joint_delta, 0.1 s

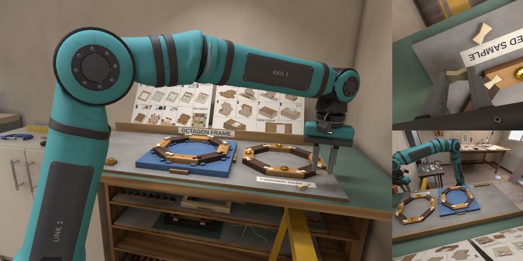R joints 45 11 88 0 81 -47, 569 -500 66, 0 0 -100, -5 100 0, 27. Base. Camera -138 -461 338, 87 42 -26, 44 -90 1

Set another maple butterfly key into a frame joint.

R472455529500517478473 B500500500
